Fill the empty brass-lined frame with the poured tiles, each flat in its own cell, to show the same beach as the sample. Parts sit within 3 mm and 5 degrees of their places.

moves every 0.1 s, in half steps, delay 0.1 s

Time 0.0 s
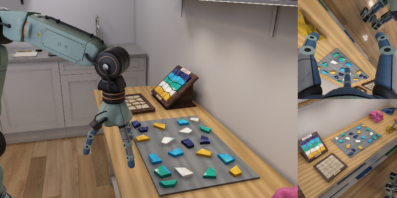C521 R479604420500600500442500582142t500418647i571541647m429541647e396521440

hold
R500496500
R500484500e500484500
R500468500e499468498
R503456501e499458498
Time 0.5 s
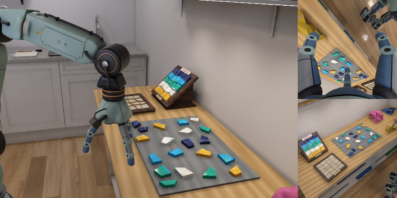C521 R479601420500600500442500582142t500418647i571541647m429541647e396520440

R503448501e497456499
R500448500e497456499
R500456500e499456498
R501458502e499454498
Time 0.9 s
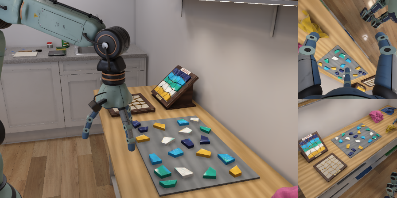C521 R479590420500600500442500581142t500418647i571541647m429541647e396511440

R503460501502500499500e499454498
R500460500e499454498
R500462500500500500500e501452497
R500464500e503450497
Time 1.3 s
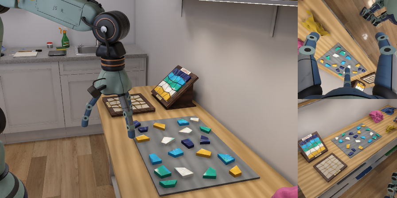C521 R479581420500600501442499582142t500418647i571541647m429541647e396501439

R500472500e503452497
R499484498498500501500e503464497
R497498499
hold
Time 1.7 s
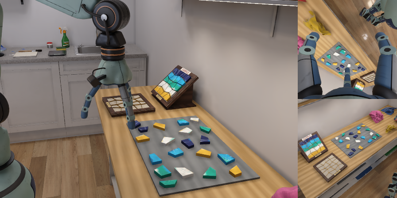C521 R479576420500600500442500581142t500418647i571541647m429541647e397491439

hold
hold
hold
B502501499
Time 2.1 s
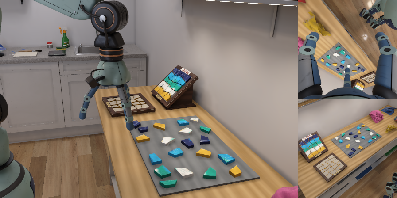C521 R478576420500600500442500581142t500418647i571541647m429541647e396491439

B507505495
B515511488
B524516481
B532521475
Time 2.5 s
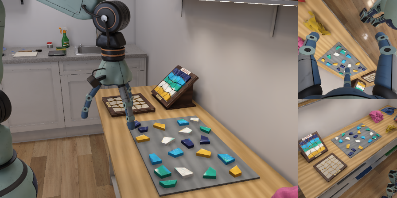C521 R480576422500600500444500583142t500418647i571541647m429541647e398491442

R504500505 B538526471
B544529466
B548531463
B549533462
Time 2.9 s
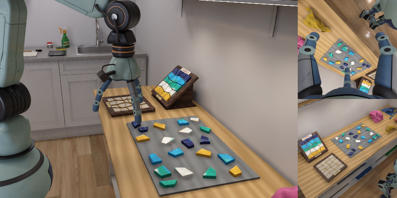C521 R486576432500600500452500588142t500418647i571541647m429541647e405491458

B550533461
B549532461
B547531463
B544529466
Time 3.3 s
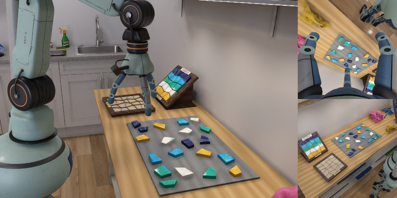C521 R495576444500600500463500593142t500418647i571541647m429541647e417491479

B539526470
B533522474
B525517480
B517511487
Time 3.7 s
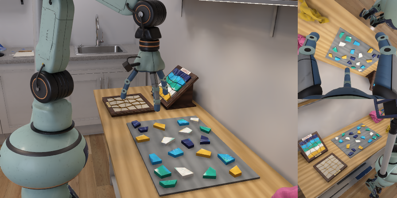C521 R502576453500600500471500596142t500418647i571541647m429541647e429491495

B508506494
hold
hold
hold
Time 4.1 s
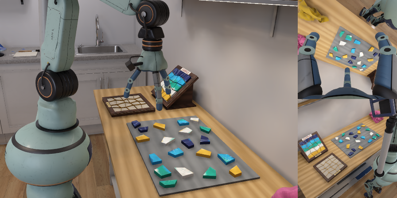C521 R503576454500600500473500596142t500418647i571541647m429541647e432491499

hold
hold
hold
hold
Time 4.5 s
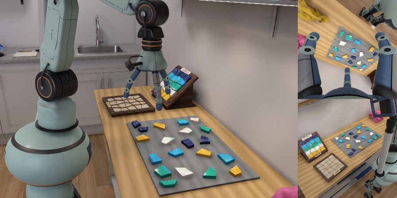C521 R503576454500600500473500596142t500418647i571541647m429541647e432491499

R507508510500504500500t500507500i494497500m506497500
R516518526500510500500t500512500i490494500m510494500
R529530544500516500500t500511500i490494500m510494500
R540540559500522500500t500509499i491495499m509495499
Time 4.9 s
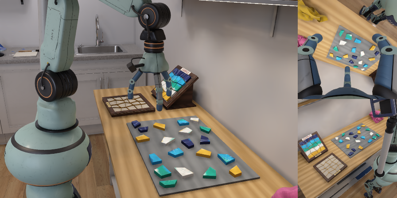C521 R506579458500600500478500598129t500428647i563536647m437536647e433491499

R549552574500528500500t500506500i491495500m509495500
R555556583502532499500t500505500i490495500m510495500
R557560588502534499500t500505500i490494500m510494500
R557560588501534497500t500507500i490494500m510494500
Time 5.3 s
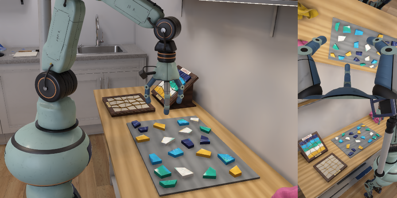C521 R517590474499600500500500600106t500436647i551530647m449530647e440493500

R557560588501534497500t500508500i490494500m510494500
R557560588502532499500t500508500i490494500m510494500
R559562587502532499500t500508500i490494500m510494500
R559560587501534497500t500509500i490494500m510494500
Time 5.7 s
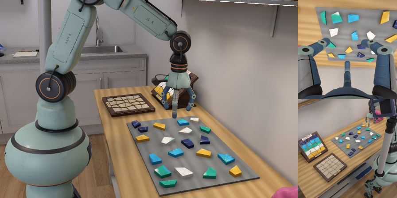C521 R530604493499600499525501597081t500445647i539523647m461523647e453498502

R557560588501534497500t500509500i489494500m511494500
R557560588502534499500t500511500i494497500m506497500
R559560587502534499500t500512500i495497500m505497500
R559562587501532497500t500512500i497498500m503498500
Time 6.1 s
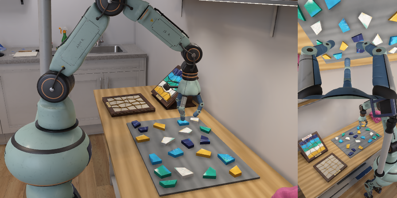C521 R543617512499600499549501587057t500458647i529517647m471517647e468506508

R559562587501532497500t500503500i495497499m505497499
R557560588502534499500t500511497i483490494m517490494
R559560587502534499500t500504499i495497499m505497499
R559560587501534497500t500512497i490494496m510494496
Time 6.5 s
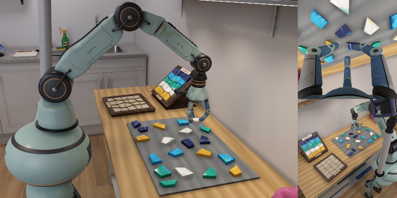C521 R555630532498600499569502573033t500470645i519511644m481511644e482520517

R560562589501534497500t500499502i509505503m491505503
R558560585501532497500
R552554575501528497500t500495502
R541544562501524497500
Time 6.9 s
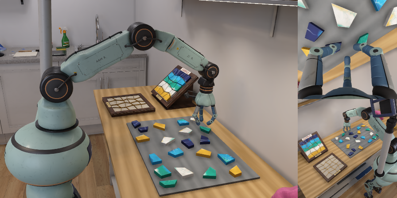C521 R568644550499600499584502554040t500471647i524514646m476514646e493539527

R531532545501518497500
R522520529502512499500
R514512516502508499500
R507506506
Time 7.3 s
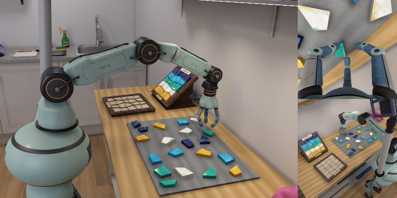C521 R574650559499600499591501542044t500470647i526515647m474515647e498555533

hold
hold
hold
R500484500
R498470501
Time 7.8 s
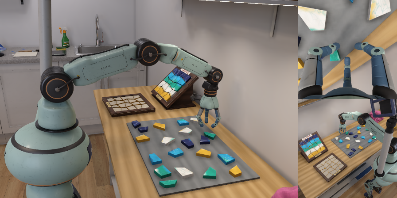C521 R575650560499600500591501542044t500470647i526515647m474515647e498556533

R487470499500506500500
R473478499500512500500i501501500
R452488500500520500500
R431496498500528500500
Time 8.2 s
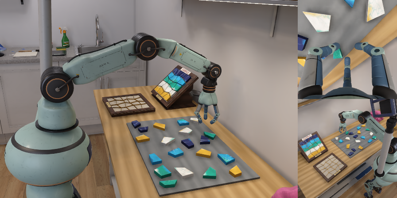C521 R572645560500600500593500538044t500470647i526515647m474515647e496549533

R415498497500536500500
R404500495500540500500
R400500497498542501500
R402500496498542501500
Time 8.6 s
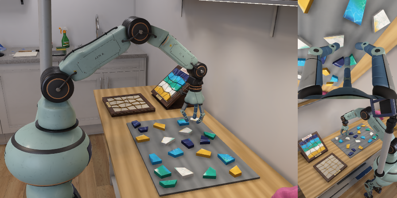C521 R554644560501600500599499513045t500469647i527516647m474515647e487532533

R402500496501542502500
R402500496501542502500
R400500497499542503500
R401500499499542503500
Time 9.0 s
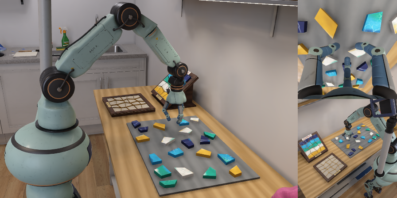C521 R532644559501600500598499480045t500469647i527516647m474515647e476519533

R400506497500544500500
R404512495500542500500
R413518498501536502500
R428522497501530502500
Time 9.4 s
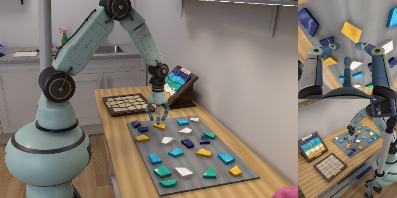C521 R510646559501600499587499450045t500469647i527516647m474515647e467511533

R448522497501522502500
R465516500500516500500
R480510500
R493504499499504503500
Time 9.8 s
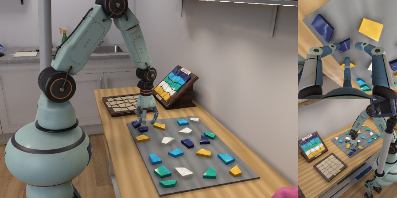C521 R498650559501600499576499435045t500469647i527516647m474515647e464510535

R497502499
R500502500500500500500
hold
hold
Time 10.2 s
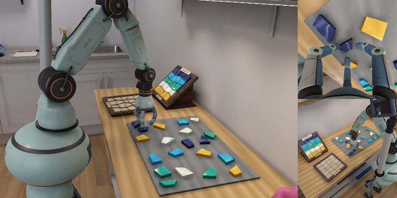C521 R497651558500600499575499434045t500469647i527516647m474515647e464510535

hold
R500508500
R498518501503498501500
R498524501
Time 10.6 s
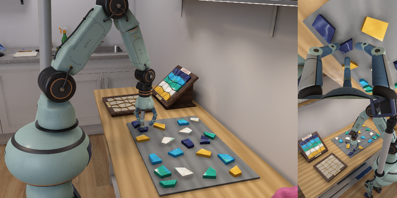C521 R497652559500600499575500434045t500469647i527516647m474515647e465511536

R500524500t500506500i495497500m505497500
R500518500
R500510500t500506500i495497500m505497500
Ri495497500m502499500
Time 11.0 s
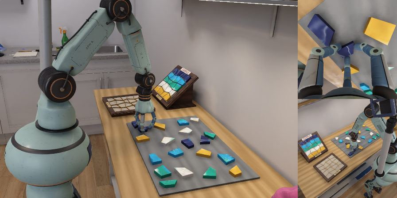C521 R497656559499600500576500435036t500474647i523514647m477513647e468514537

Rt500502499i498499499m503498499
Rt500506498i494497498m507496497
Rt500505498i496497498m506496497
R500486500
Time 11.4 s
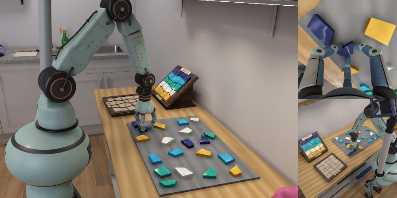C521 R497656559500600500576500435033t500475647i521513647m479513647e468514537

R500472500
R499464512500494500500m504495498
R496464526500486500500t500505498
R495468548499476498500
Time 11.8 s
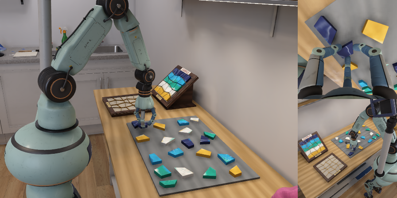C521 R497650560500600500578500437033t500475647i521512646m479513646e465511536

R496470568499466498500
R494476584499456498500m504495498
R492484594501450497500i497498498
R492492598501448497500
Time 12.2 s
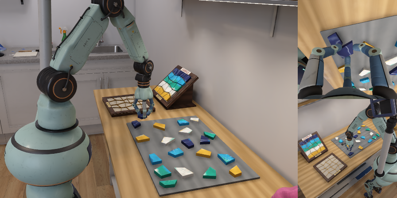C521 R496644576501600500592498462033t500475647i521512646m479513646e460510540

R493496595499450498500
R493500595499450498500
R492500598499450498500
R492500598499448498500
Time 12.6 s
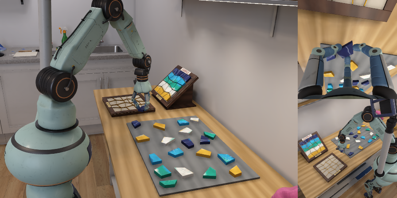C521 R494644597503600499600497500033t500475647i521512646m479513646e458514550

R492500598499448498500i498498499m504494498
R492500598499450498500
R492500598499450498500
R493500595499450498500
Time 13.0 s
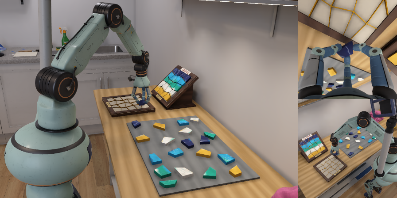C521 R493644619504600499592496538033t500475647i521512646m479512646e456523562

R492500594499450498500
R493506587499456498500
R495512572499464498500
R496514550501472497500
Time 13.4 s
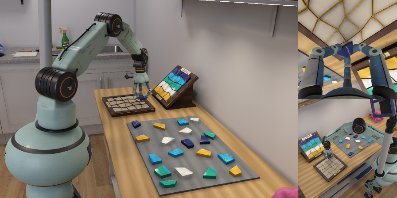C521 R492645639506600499573496568033t500475647i521512646m479512646e455534572

R498514534501480497500
R497508519
R500504509500496500500
hold
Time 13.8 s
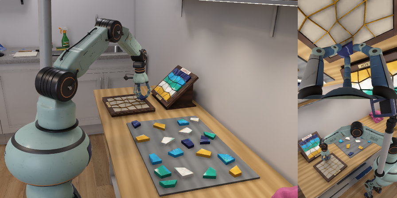C521 R491647645507600500564496576033t500475647i521512646m479512646e454541577

R500500500
Rt500506498i499498500
hold
hold
R504508498501506502500
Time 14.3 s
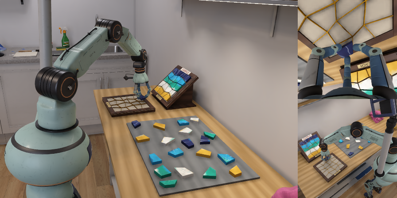C521 R491647646507600500564496577033t500475647i521512646m479512646e454541577

R506516499502508504500
R504524500499506503500
R502526499
R500520500
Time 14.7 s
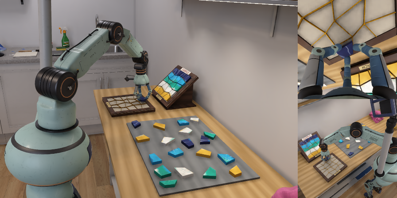C521 R492650645505600499567497574033t500475647i521512646m479512646e456544578

R500514500t500505499m503496499
R500508500t500502500i500499500m501499500
Rt500499500i501501500m499500500
Rt500497500i503502500m497501500
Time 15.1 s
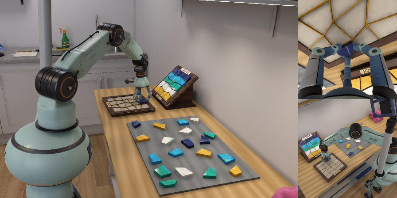C521 R492654645505600499567497574033t500475647i521512646m478513647e456546579

Rt500495500i504502500m496502500
hold
Rt500498499i502501500
hold
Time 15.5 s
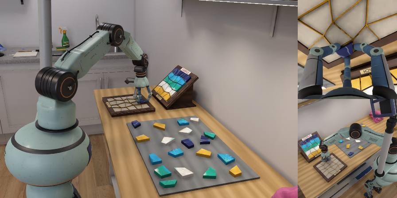C521 R492654645505600499567497574042t500470647i525514646m475515647e456546579

Ri501501500
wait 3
R500486500
R501472497
R507464486502506499500
